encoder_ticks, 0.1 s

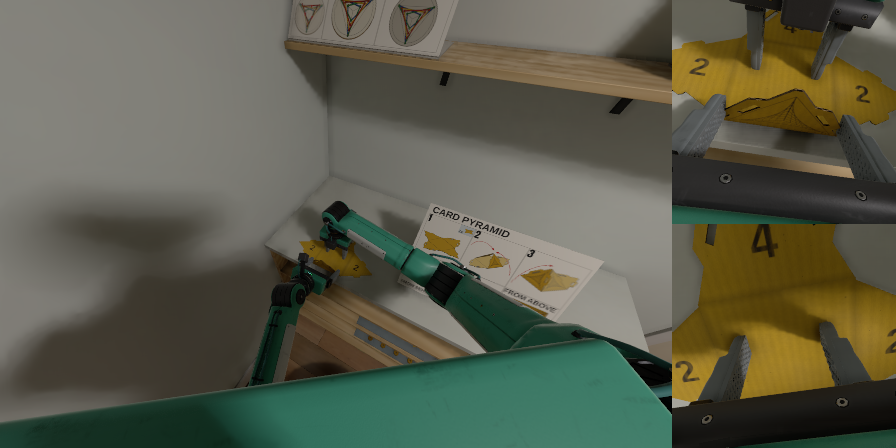R joints 42 12 -54 74 -141 93 80, 614 -68 13, 0 0 -100, -57 -82 0, 60. L joints -7 -8 -18 103 15 -45 152, 539 -15 40, 69 -49 -53, -58 -81 0, 96. Torso joints 769. Base. Head -7 49. Camera 130 -10 737, 65 -8 -75, -12 -99 0
2521,2188,1431,2888,447,3101,2954,60,1967,1960,1844,3225,2213,1537,3772,96,769,0,0,2048,1971,2603

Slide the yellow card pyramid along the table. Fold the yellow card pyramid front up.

2519,2187,1429,2882,447,3096,2950,60,1972,1987,1828,3185,2291,1659,3738,94,768,0,0,2048,1972,2603
